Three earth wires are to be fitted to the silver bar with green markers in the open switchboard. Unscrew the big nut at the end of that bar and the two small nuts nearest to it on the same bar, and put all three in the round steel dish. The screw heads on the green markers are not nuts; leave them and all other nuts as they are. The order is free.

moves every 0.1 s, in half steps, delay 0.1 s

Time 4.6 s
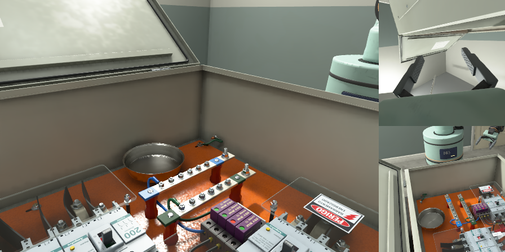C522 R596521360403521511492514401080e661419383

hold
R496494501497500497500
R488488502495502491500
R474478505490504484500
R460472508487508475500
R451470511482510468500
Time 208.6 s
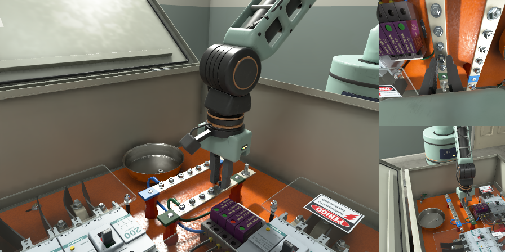C522 R518581357500600500440500580015e581462397

R500496500500642500500
R500498500500642500500
R500498500500642500500
R500498500500642500500
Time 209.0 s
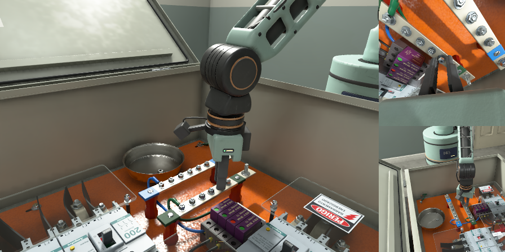C522 R518580357500600500513500599015e585463392

R500498500500642500500
R500498500500642500500e528518466
R500498500500640500500
R500498500500640500500
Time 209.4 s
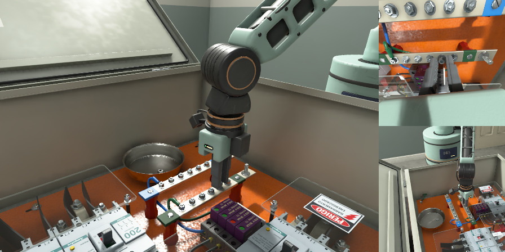C522 R518580358500600500578500562015e589465387

R500500500500642500500
R501500502500642500500
R500500500500636500500
R502500499500606500500
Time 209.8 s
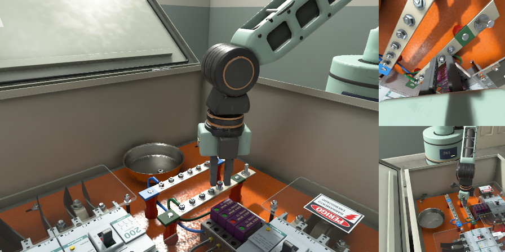C522 R518580358500600500600500491015e593468383

R500500500500572500492
hold
R500498500500506500500
R500498500500460500500
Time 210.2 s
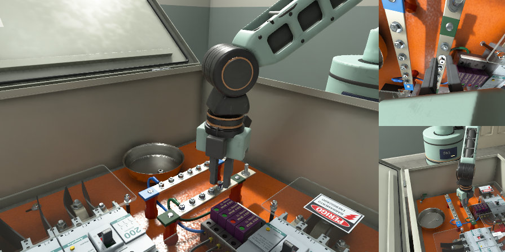C522 R518580357500600500588500453010e594470381

R501498502500414500500
R500498500500382500497
R500498500500366500497
R500498500500360500500
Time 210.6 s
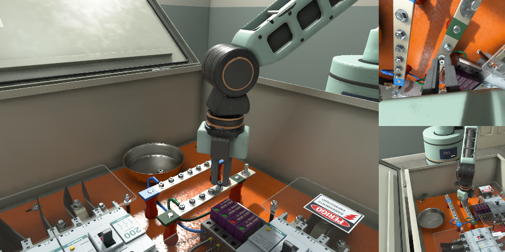C522 R518580357500600500599500485009e592468383

R500498500500358500500e482484521
R500498500500358500500
R501498502500360500500
R501498502500360500500
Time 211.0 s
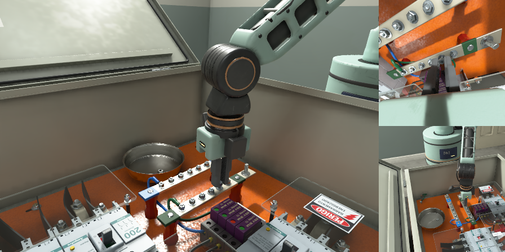C522 R518580357500600500576500565009e588465387

R501498502500360500500
R501498502500358500500
R501498502499358498500
R501498502499358498500
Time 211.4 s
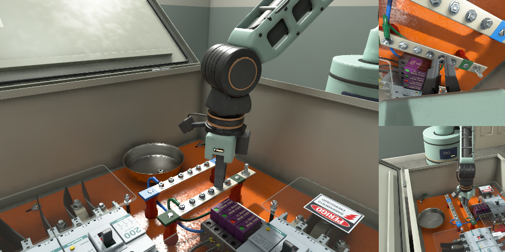C522 R518580357499600500511500599009e584463392

R501498502500360500500
R501498502500360500500
R501498502500366500500
R501498502500394500500
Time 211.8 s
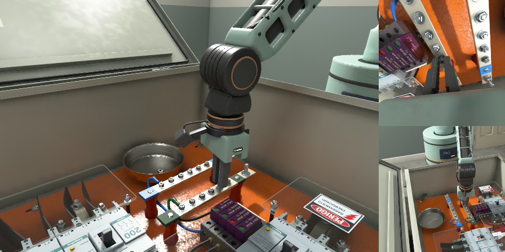C522 R518580357500600500439500579009e580462398

R501498502500428500506
R501498502500462500500
hold
hold
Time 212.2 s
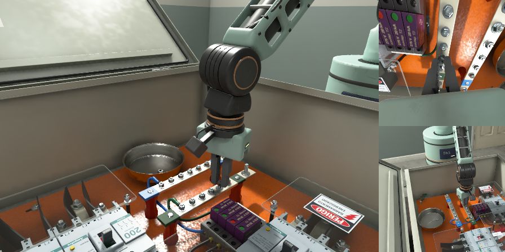C522 R518580357500600499413500549009e579461400

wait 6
R502498499
hold
hold
R502500499500542500500
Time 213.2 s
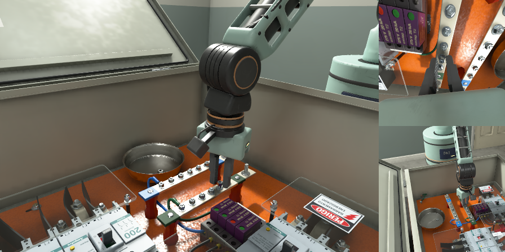C522 R518580357500600500412500548015e579461400

R500500500500586500500
R500500500500622500500
R500500500500636500500
R500498500500640500500
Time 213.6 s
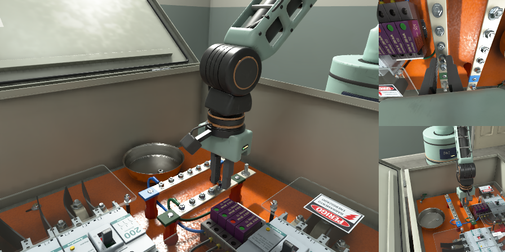C522 R518580357500600500440500580015e581462397

R500498500502642499500
R500498500500642500500
R501498502500642500500
R500498500500642500500
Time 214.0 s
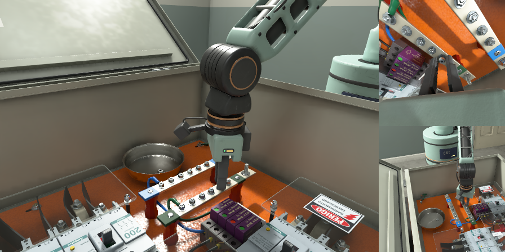C522 R518580357500600500513500599015e585463391

R500498500500642500500
R500500500502642499500
R502500499500640500500
R500498500500640500500e526522467
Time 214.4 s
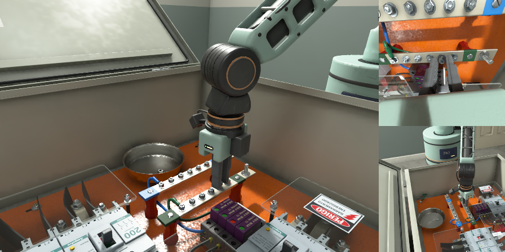C522 R518580357500600500578500562015e589465387

R500498500500642500500
R500500500500642500500
R500500500501636502500
R502498499500606500500
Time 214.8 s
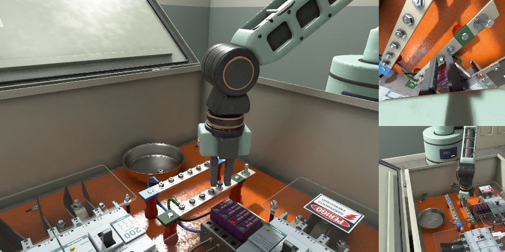C522 R518580357500600500600500491015e593469382

R501500502500572500492
R500498500
R501498502500506500500
R500498500500460500500
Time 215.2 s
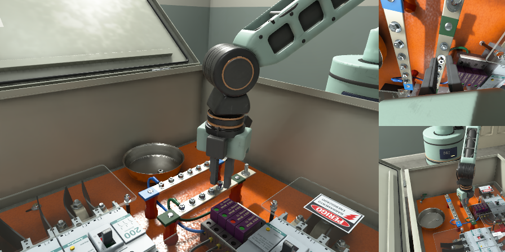C522 R518580357500600500588500453010e594470381

R502498499500414500500
R502498499500380500500
R502498499500364500497
R502498499500360500497
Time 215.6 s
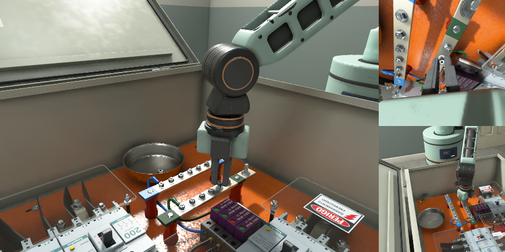C522 R518580357500600500600500494009e592468384

R502498499500358500500
R502498499500358500500
R502498499500358500500
R502498499499358498500
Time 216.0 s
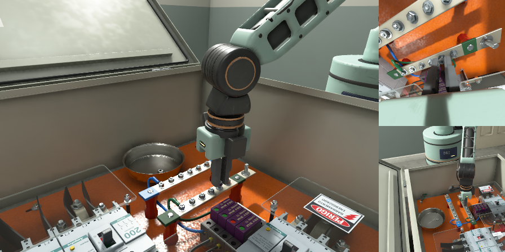C522 R518580357500600501577500564009e588465388

R502498499499358498500
R502496499499358498500
R502496499500358500500
R502496499500358500500
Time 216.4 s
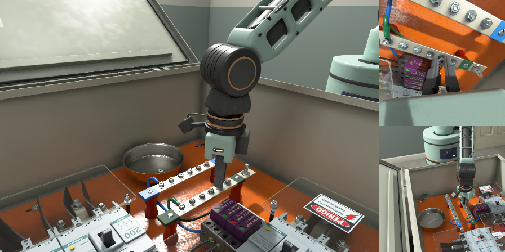C522 R518580357500600500511500599009e584463393

R502494499500358500500e478488529
R502494499499358498500
R502494499499364498500
R502494499499394498500
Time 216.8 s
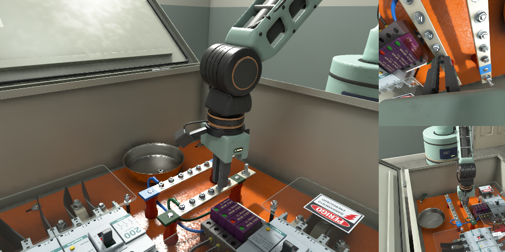C522 R518580357500600500439500579009e581462397

R503494501500428500500
hold
hold
R503494501500494500500
